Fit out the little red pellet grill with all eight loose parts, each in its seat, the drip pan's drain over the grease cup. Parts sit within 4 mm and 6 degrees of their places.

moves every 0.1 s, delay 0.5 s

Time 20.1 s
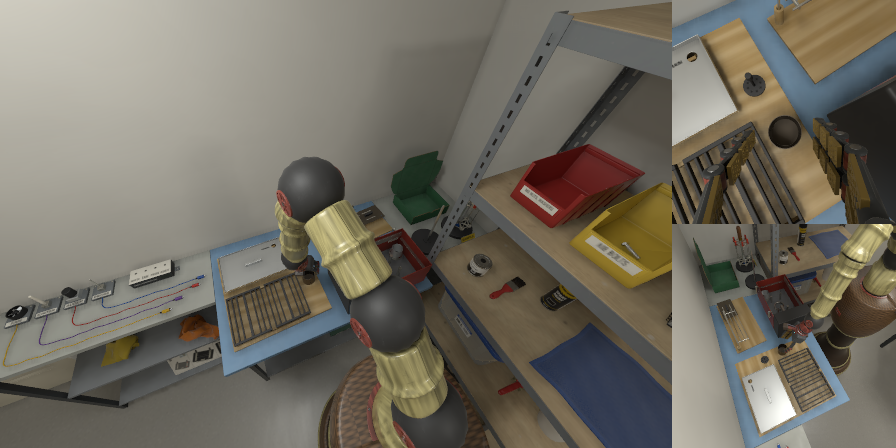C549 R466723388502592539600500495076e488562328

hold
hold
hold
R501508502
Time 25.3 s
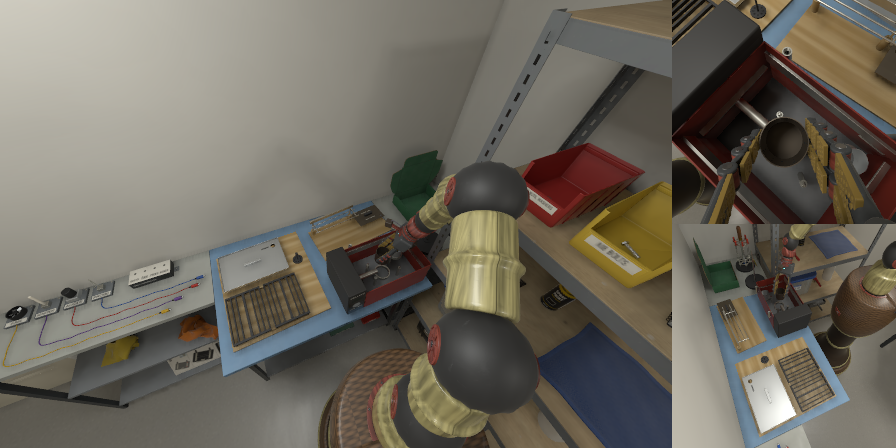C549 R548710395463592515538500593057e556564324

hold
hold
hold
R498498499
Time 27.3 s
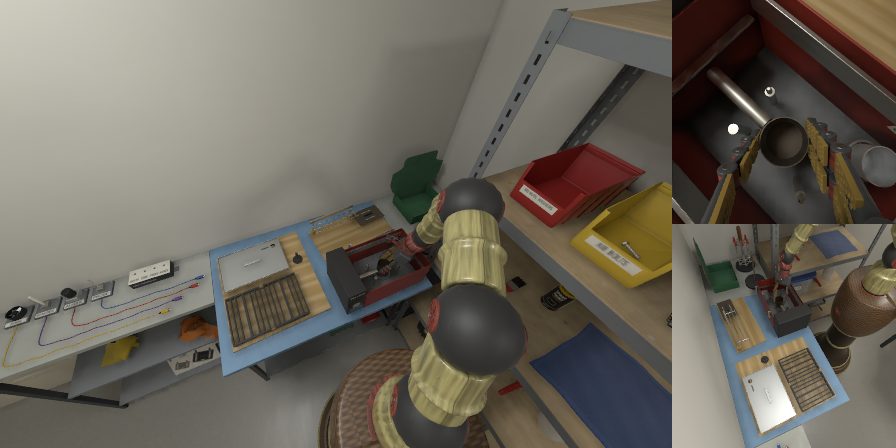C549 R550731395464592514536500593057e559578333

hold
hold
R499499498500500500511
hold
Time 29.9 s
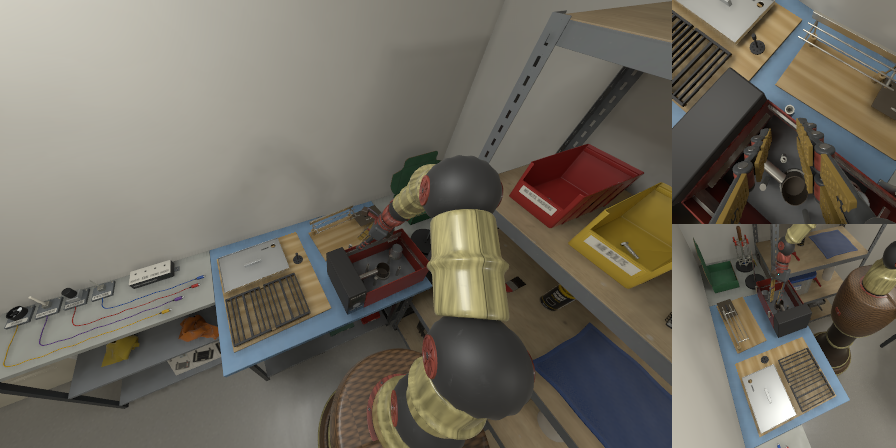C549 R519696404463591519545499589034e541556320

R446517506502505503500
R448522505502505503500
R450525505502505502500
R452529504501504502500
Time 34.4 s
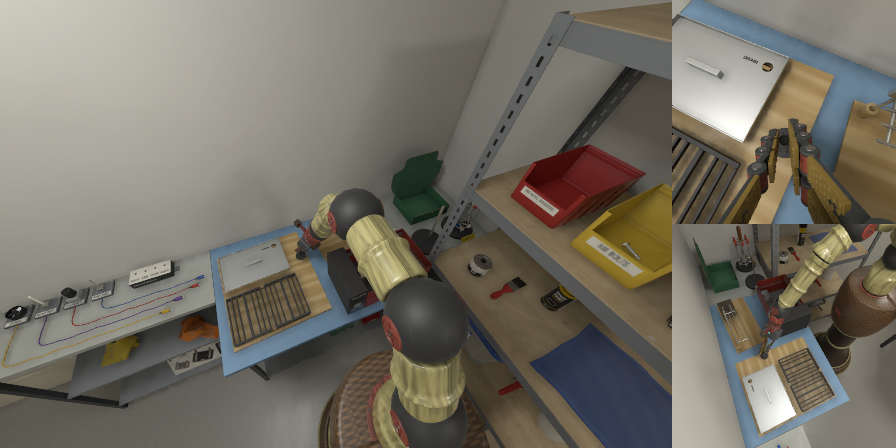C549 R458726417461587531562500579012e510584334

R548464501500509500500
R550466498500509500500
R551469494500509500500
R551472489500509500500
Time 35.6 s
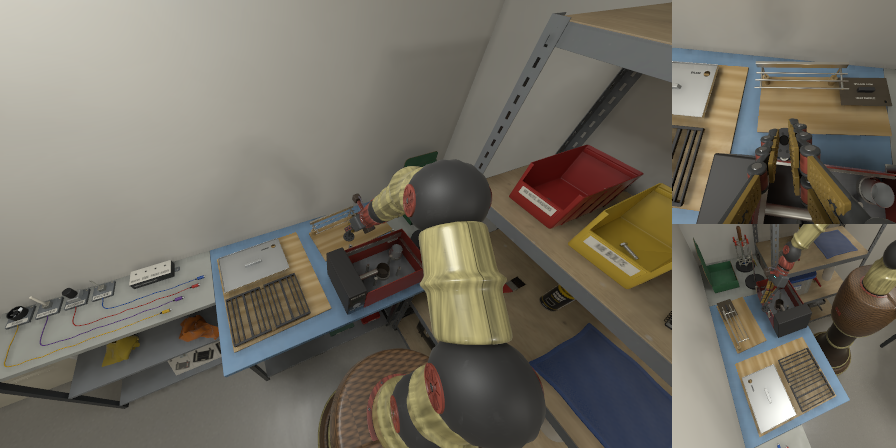C549 R517689413473585545586500551012e538552310

R534534480499507499500
R525534485
R514528491499502499500
R506520495
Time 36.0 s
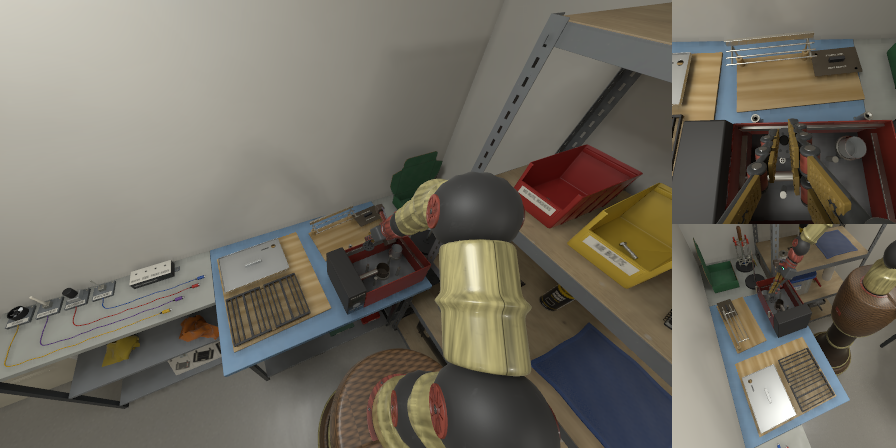C549 R534694404478586546591501541012e542554306

R502510497
hold
hold
hold
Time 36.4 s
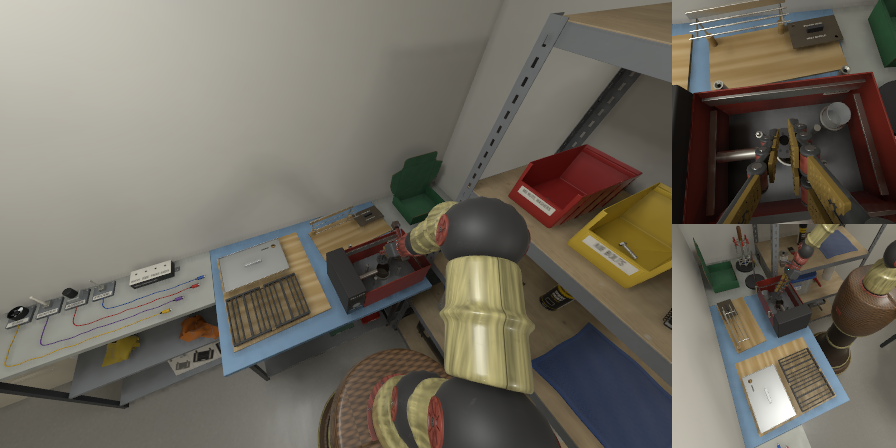C549 R548708397482587547594501533012e547563305

hold
hold
R499498500
R498498499
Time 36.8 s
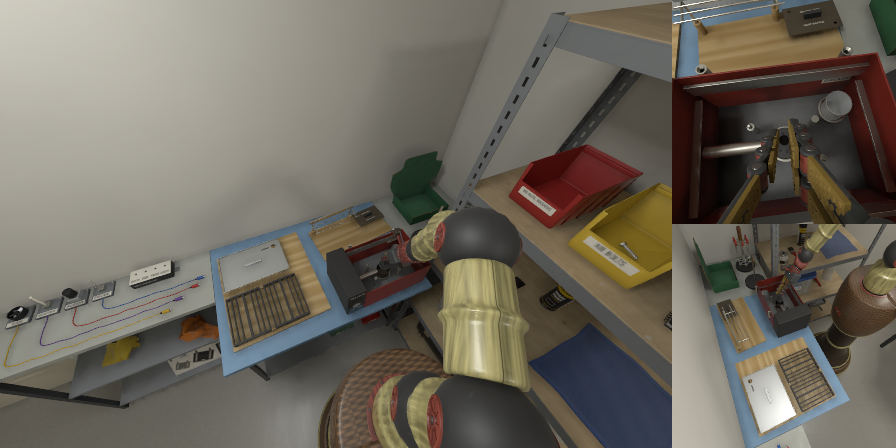C549 R550714395483587546595501532012e548568305

R498498499
hold
hold
hold
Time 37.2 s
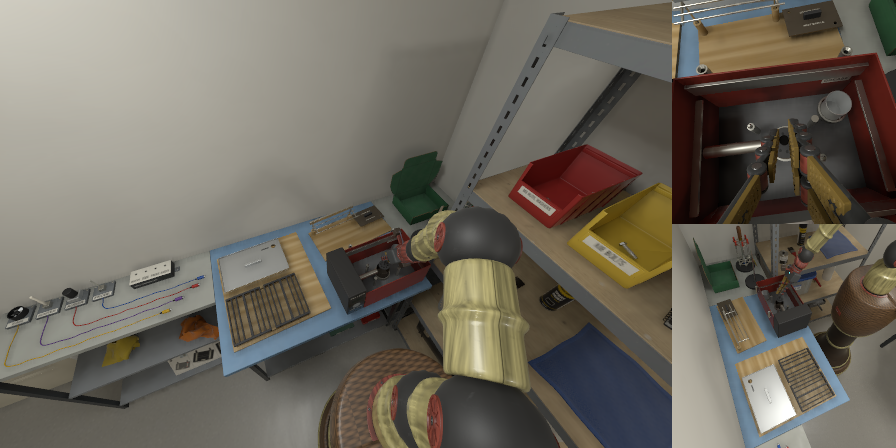C549 R550714395483587546595501532012e548568305

R500504499
R500510499
R500514498501500499500
R500512499
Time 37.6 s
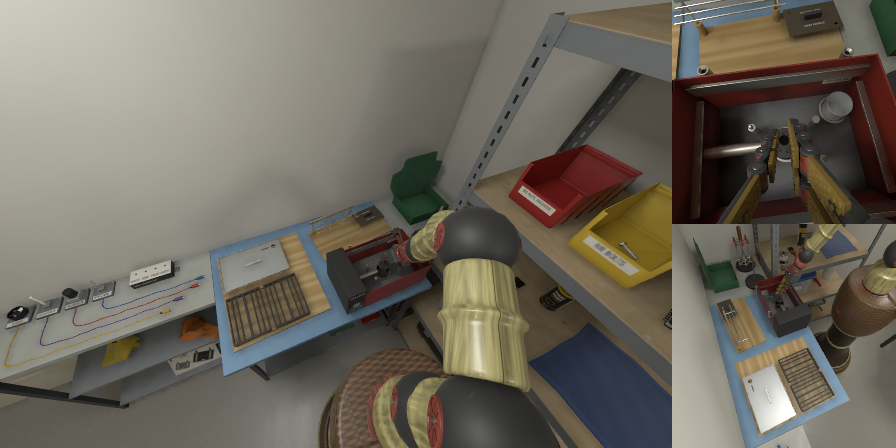C549 R550714395483587546595501532012e548568305

R500509498
R500508499
R500511499
R500515499e502514509
R500518498e502514513
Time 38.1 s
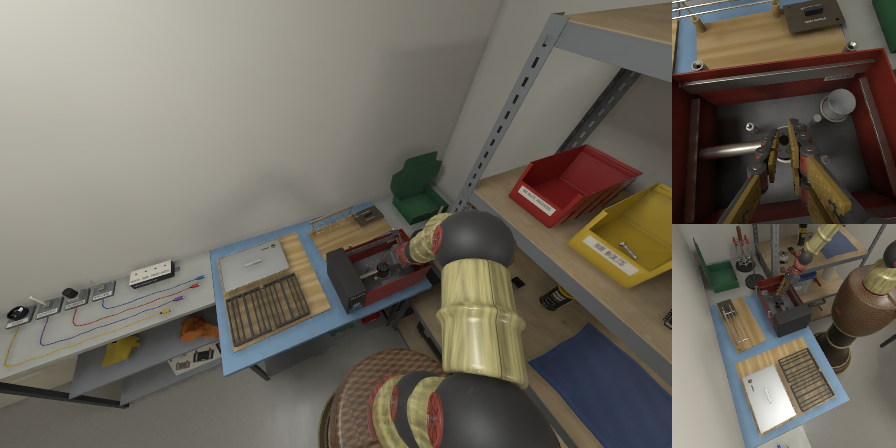C549 R550718396483587546595501533012e548571306

R500520498e502514514
R500517499
R500513498
R499506498
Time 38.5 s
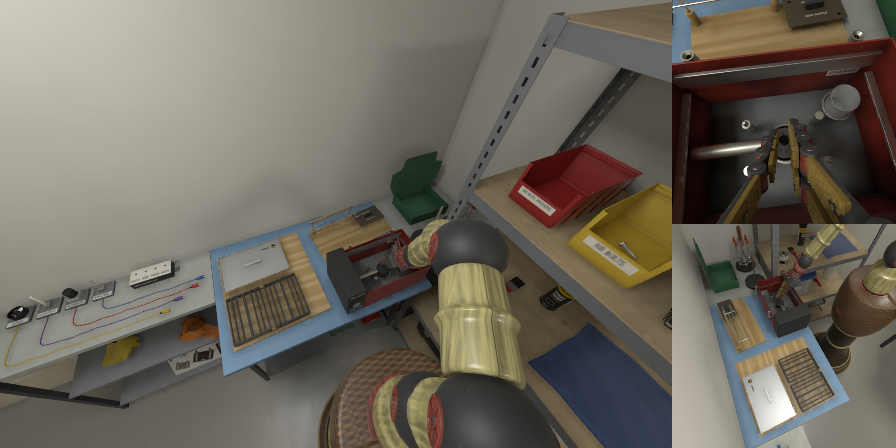C549 R550723396484587547595500533012e548576307

hold
R499501497
hold
R499501498499500500510
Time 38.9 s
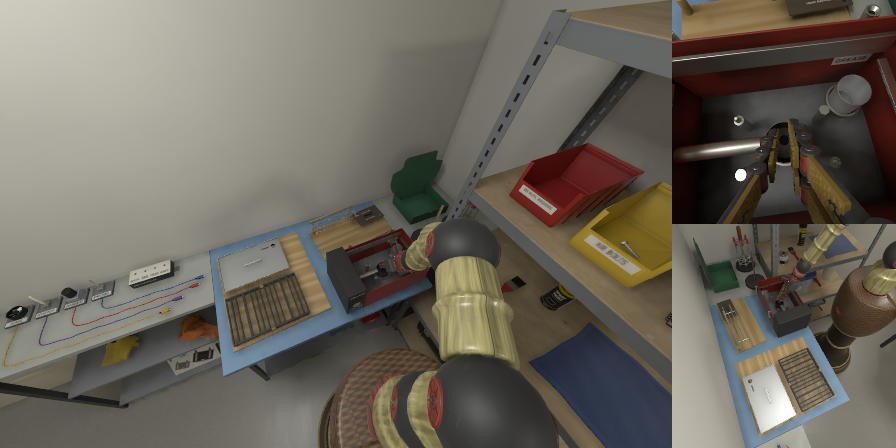C549 R550730396484587547595500533012e549580310

R499501497499500500506
hold
hold
hold
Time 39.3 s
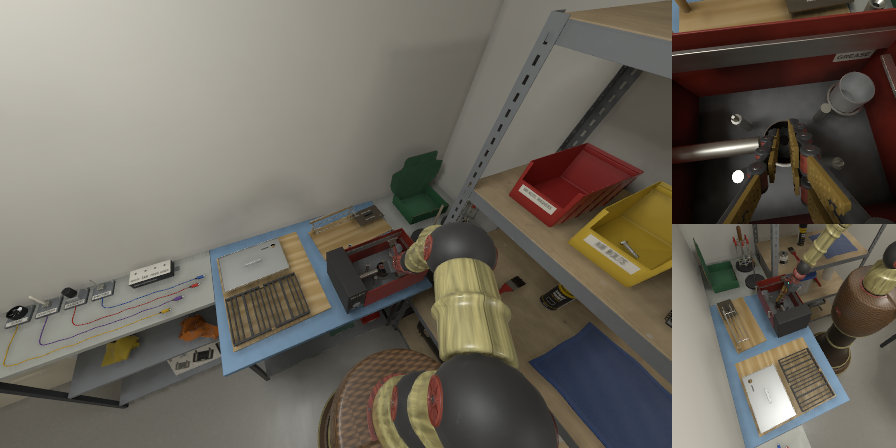C549 R550731396484587548595500532012e549582311

hold
R500497499
R500489499
R500478499
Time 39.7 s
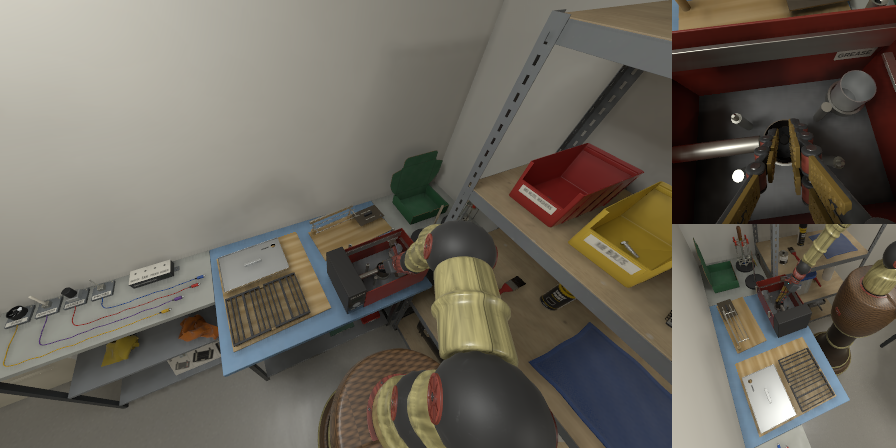C549 R550732396484587547595500532016e549582311

R500464501
R500455504501500500540
R499452517502499501540
R498454530502498501540
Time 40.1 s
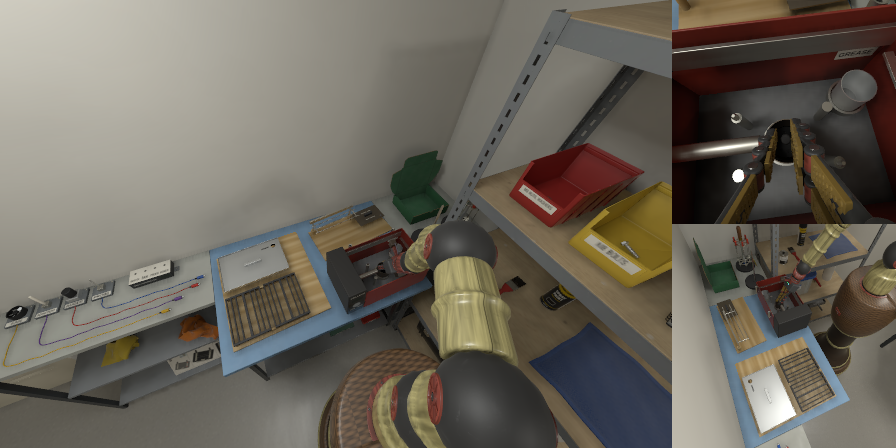C549 R550732396484587547595500532018e549582311

R497462544503498502540
R496471553504497502540
R496480556504497502540
R496485557505497502538
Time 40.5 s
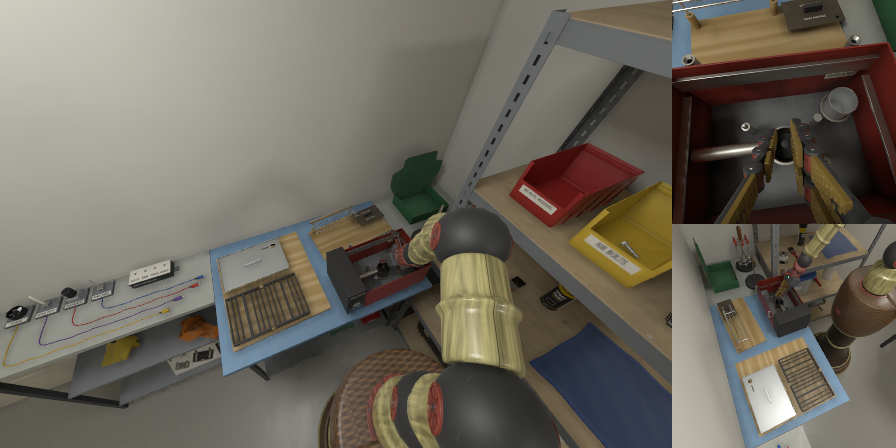C549 R550717397484586548595500532018e548571309

R496493557506497502500
R496500557506497502500
R496509556506497502500
R496516555506497502500
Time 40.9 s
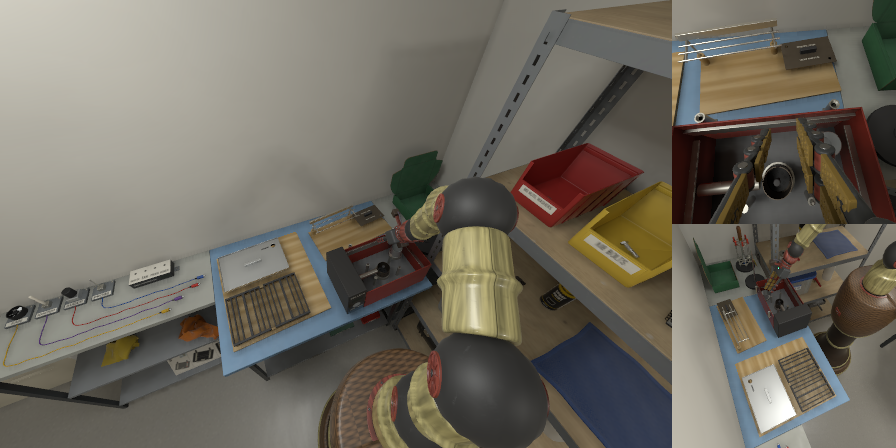C549 R549703415481584551593500536038e549563316

R496521554506497502500
R497522553506498502500
R497525552506498502500
R496527549506498502500
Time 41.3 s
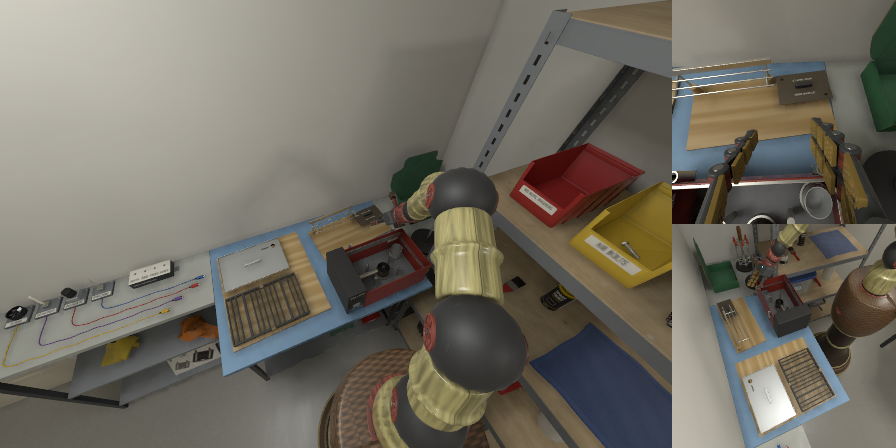C549 R548702439476580555592500540072e551568329

R496530542505498502500
R496530533504499501500
R497525520
R497518511
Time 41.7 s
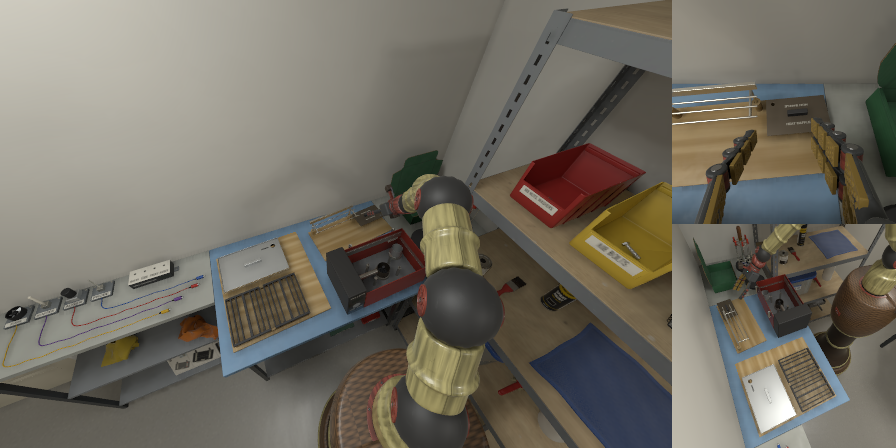C549 R547712461471576558590500543072e553585343

R499508503
hold
R500497498501500500500
hold
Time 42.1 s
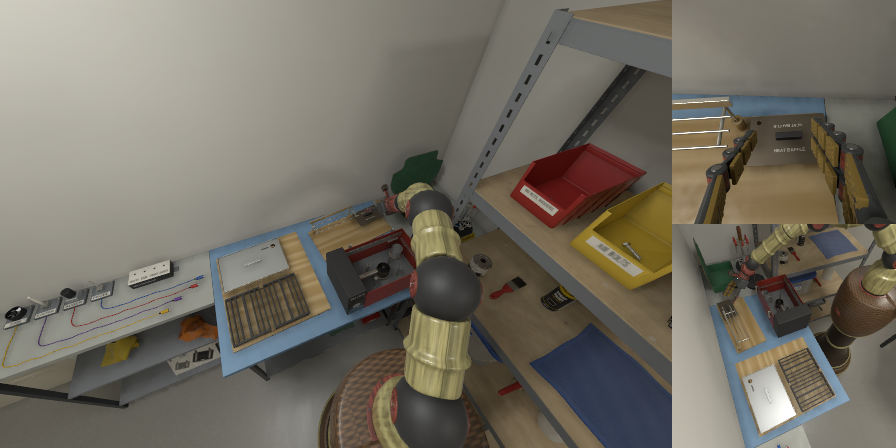C549 R545725477468573561589500546072e554605354

R499500499
R498506504500499500500
R496513508
R495519509501499500500
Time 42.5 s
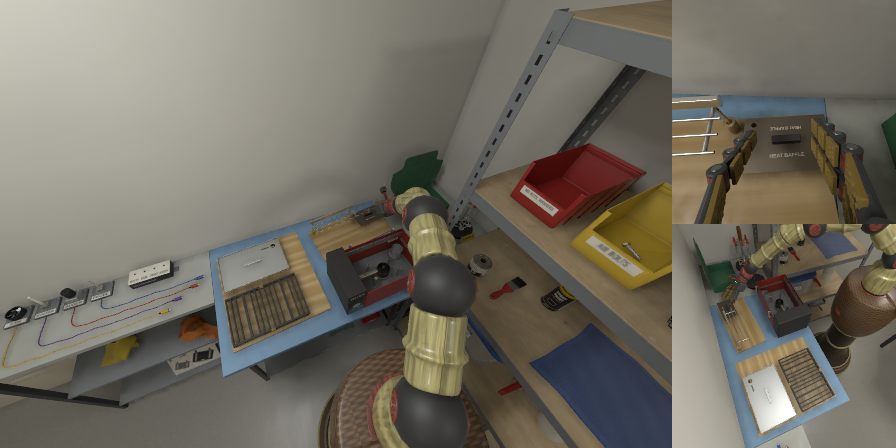C549 R545729480468572562589500546072e554611356

R495520507501499500466
R496517504
R497512502
R498506500
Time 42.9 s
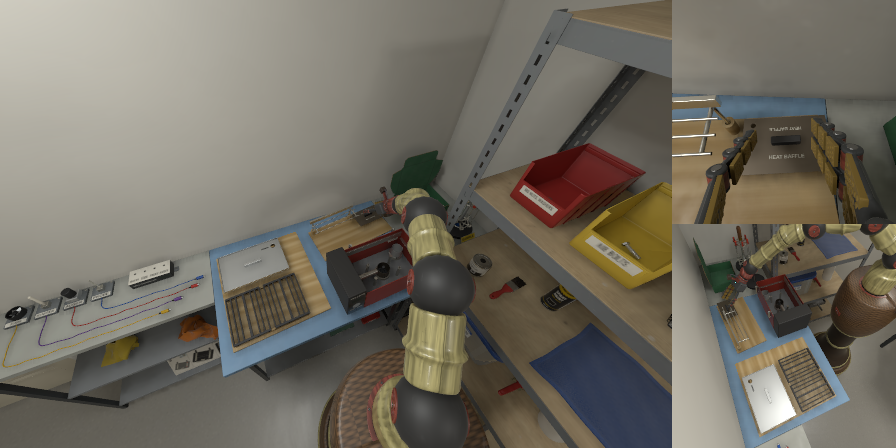C549 R545730481467572561588500547072e554613358

R499501498
hold
hold
hold
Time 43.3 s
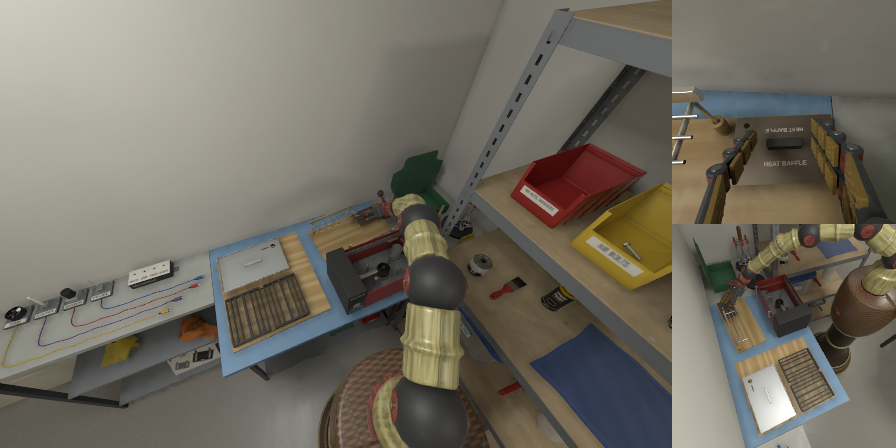C549 R543739484467572561588500548072e553622360

hold
hold
hold
R499497497
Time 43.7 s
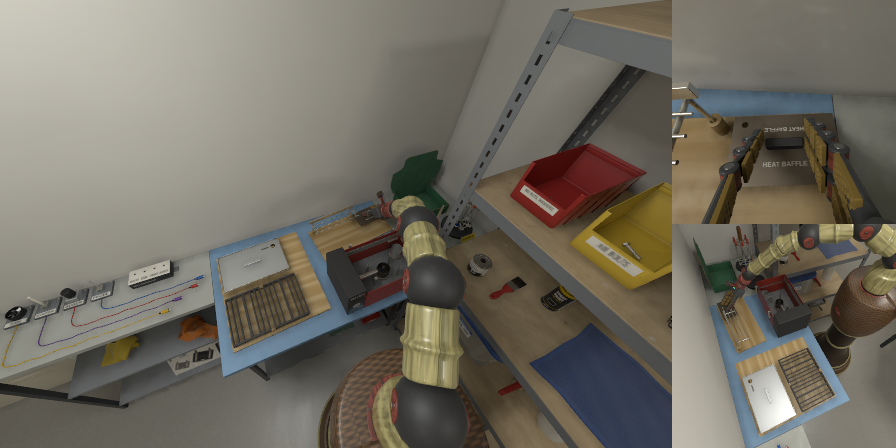C549 R543740485467572561588500548050e553624360

hold
hold
R500488497
R502477496
R508463493
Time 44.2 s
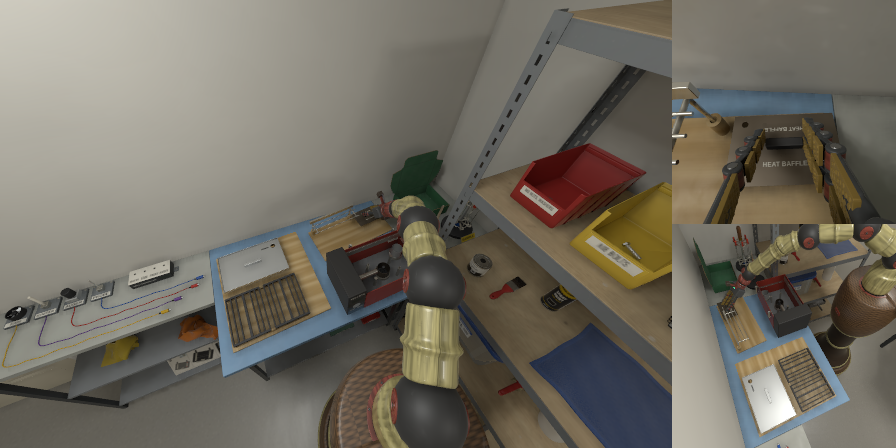C549 R543740485467572561588500548049e553624360

R514455486
R519450477500501500500
R520450470
R515453462500501501500
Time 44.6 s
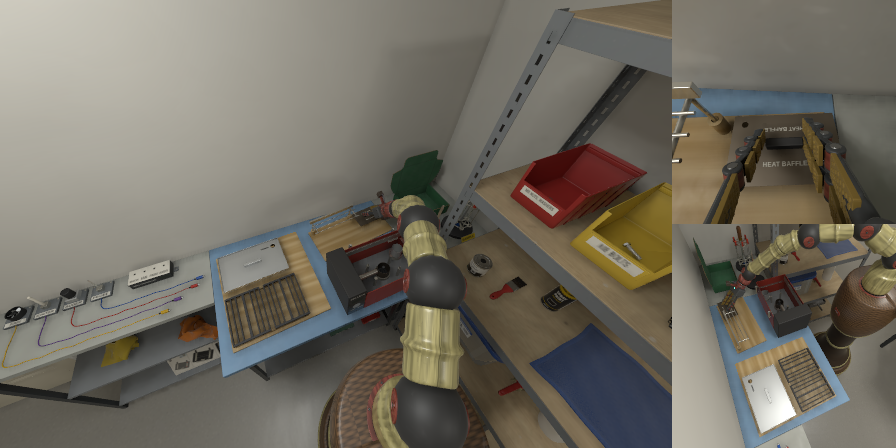C549 R543739484467572561588500548049e553623360

R509458457
R503462453500501500500
R500466450500501500500
R497471447
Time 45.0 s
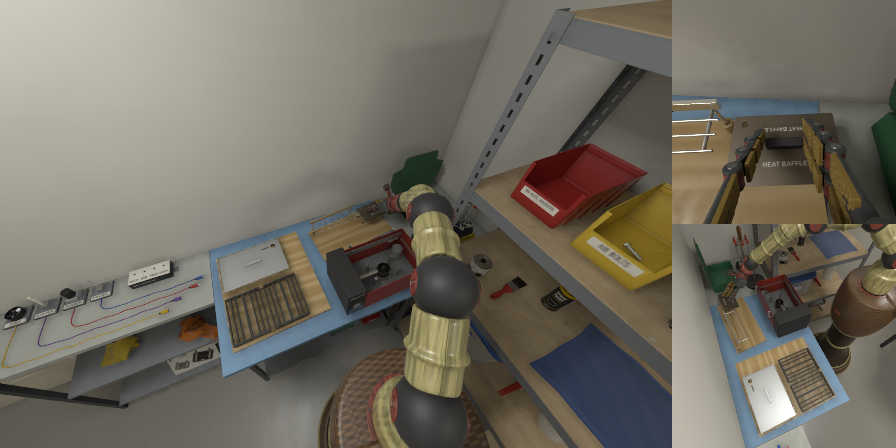C549 R549722477468572562589499547049e555608355

R497475444500500500500
R496480443500501500500
R496484442
R496489441
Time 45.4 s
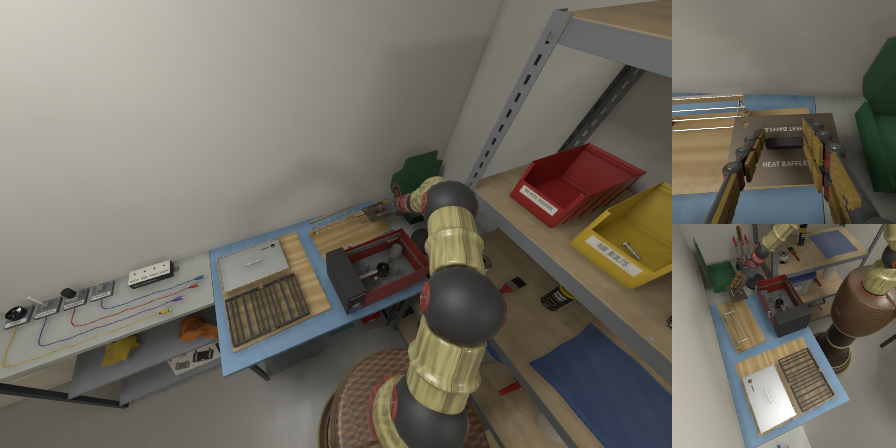C549 R552707461469571563589499545049e556588343

R497493440500501501500
R498499440
R499504441499501500500
R499512443
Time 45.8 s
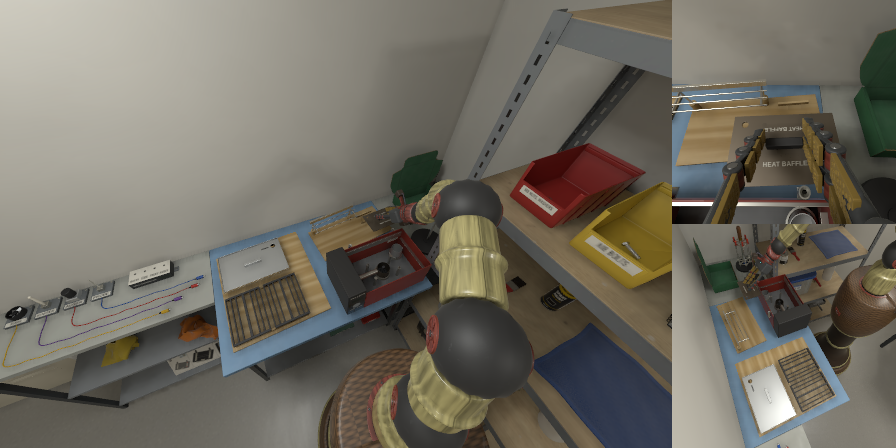C549 R551698439470571564590499543049e554574327

R499520447500501500500
R499529457
R500532469e505518503
R500529483499500500500e508514516
